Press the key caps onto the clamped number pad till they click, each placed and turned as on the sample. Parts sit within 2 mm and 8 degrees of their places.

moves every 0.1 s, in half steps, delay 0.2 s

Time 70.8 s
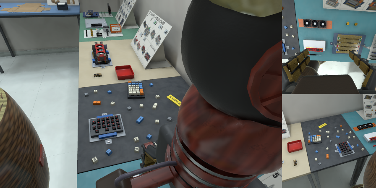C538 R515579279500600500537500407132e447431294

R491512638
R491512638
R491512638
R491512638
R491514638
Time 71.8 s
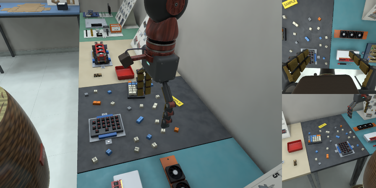C538 R511587349500600498537498407132e450436326

R493514637
R493514637
R492514635
R492512635
R492512635
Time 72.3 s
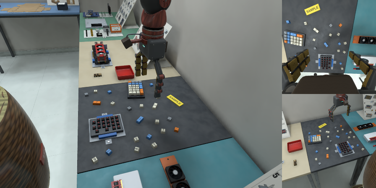C538 R509591384500600498537498407132e452443345

R494512637
R494512637
R493510637
R493510626
R493508614
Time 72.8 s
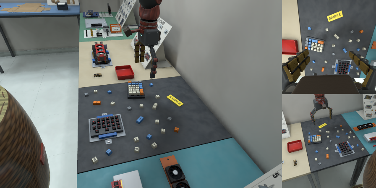C538 R508595419500600498537498407132e452455364

R495506582
R497502549
R499502517
hold
hold
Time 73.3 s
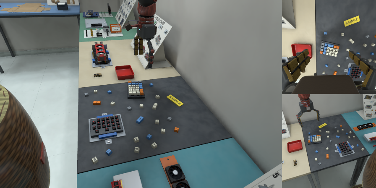C538 R507598438500600499537499407132e452463374

R499496498
hold
hold
hold
R498494494
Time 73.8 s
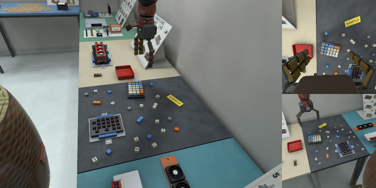C538 R507598438500600499537499407132e452464374

R497492492
R498492494
hold
hold
hold
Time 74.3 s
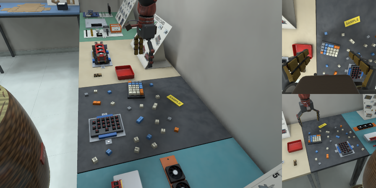C538 R507597438500600499537499407132e452463374

R499500498
R499510496e506524506
R499524496e506538506
R497540497e507552508
R499544498e507554508
R499538498e506550506
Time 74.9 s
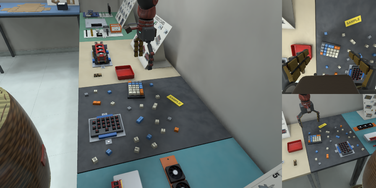C538 R507603438500600499537499407132e453468374

R499532496e506546506
R497528497e504544505
R497528497e504546505
R499532498e506548504
R499532498e504548505
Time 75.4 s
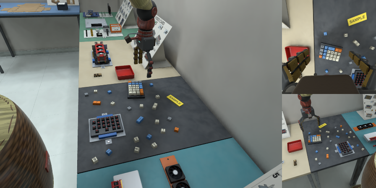C538 R507612438500600499537499407132e453477374

R499536498e506550506
R499532496e506546504
R499530496e506544504
R499522498e503542503
R497514497e503536503
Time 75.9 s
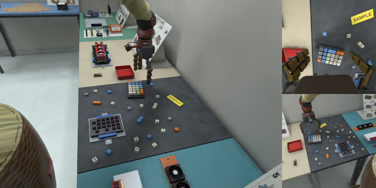C538 R507622438500600499537499407132e453486374

hold
R499496498
hold
hold
hold
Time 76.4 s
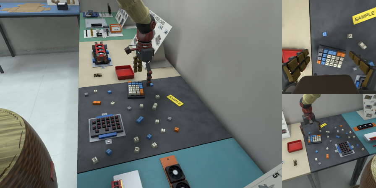C538 R507624438500600499537499407132e452489374

R497496492502498499460
R494496487502498499460
R491494478500496500460
R488496470500494500500
R487496462500490500500
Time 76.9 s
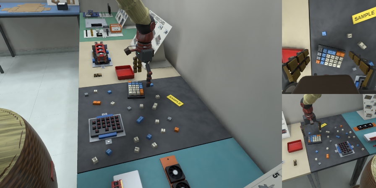C538 R506624436500600500538500408132e452488373

R483496455500488500460
R482496451500488500460
R479498450500488500460
R481498449500488500460
R481500449498488501460
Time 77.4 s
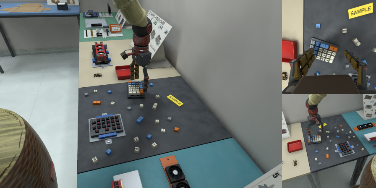C538 R502624425500600500547500412095e450482367

R481500449498488501460
R481500449500488500460
R479502448500488500464
R481502449500488500500
R481504449498488501500
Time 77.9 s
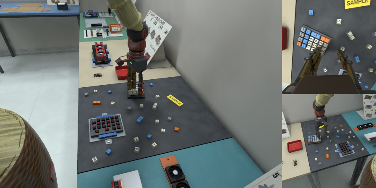C538 R497625413500600500557500418049e448477361

R481508449498488501500
R480512452500488500500
R481514456500488500500
R485516461500490500500
R490516470
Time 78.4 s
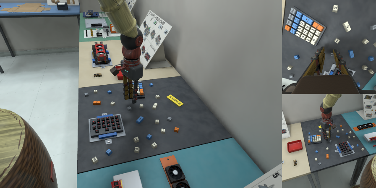C538 R493628401500600500565500424031e447474356

R494514481500496500500
R496510489
hold
hold
hold
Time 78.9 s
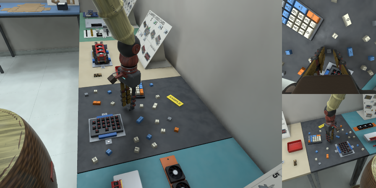C538 R491632396500600500568500426031e448475355

hold
R499506498500500500479
R499516498
R499514498
hold
hold
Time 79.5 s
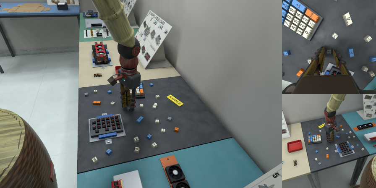C538 R492634396500600500568500426031e449477356

hold
hold
hold
R499492498
R497484492500502500500
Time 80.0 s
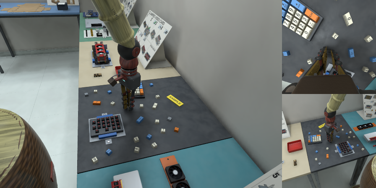C538 R492634396500600500568500426014e449477356

R489468474500512500496
R479458448500524500505
R471456423500536500500
R466462408500542500500
R465478406499546503500
